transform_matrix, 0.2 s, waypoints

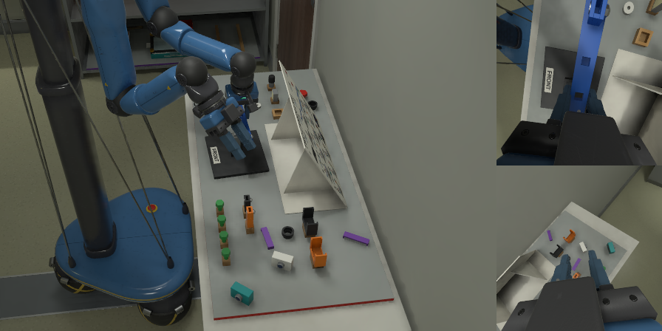R 393 -503 379, 50 -47 -73, -68 -73 0, 33. L 433 -107 167, -1 21 -98, 100 6 0, 30. Base. Camera 257 -1551 1348, 10 71 -70, 99 -13 0
right matrix: 0.536 -0.684 0.495 0.393 -0.501 -0.730 -0.466 -0.503 0.680 0.001 -0.733 0.379; gripper: 0.033
left matrix: -0.058 0.998 -0.012 0.433 0.976 0.059 0.208 -0.107 0.208 0.000 -0.978 0.167; gripper: 0.030
base: 0.000 0.000 0.000

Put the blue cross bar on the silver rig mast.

right matrix: 0.536 -0.683 0.496 0.393 -0.500 -0.730 -0.465 -0.503 0.680 0.001 -0.733 0.380
left matrix: -0.065 0.998 -0.013 0.416 0.978 0.066 0.198 -0.129 0.198 0.000 -0.980 0.159; gripper: 0.018
